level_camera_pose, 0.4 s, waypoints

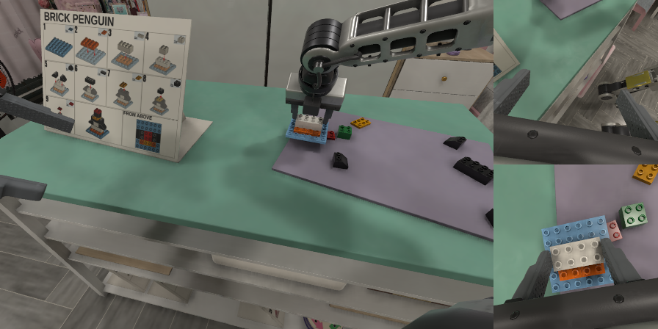R 154 283 494, 17 86 49, 95 -1 -31, 62. L -241 175 219, 75 62 24, 25 7 -97, 110. Base. Camera 356, 0 67 75, 100 0 0
R538571373517586549595499469062 L440544305575562524525507403110 B500500500

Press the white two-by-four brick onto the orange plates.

R548566372517586547594500467049
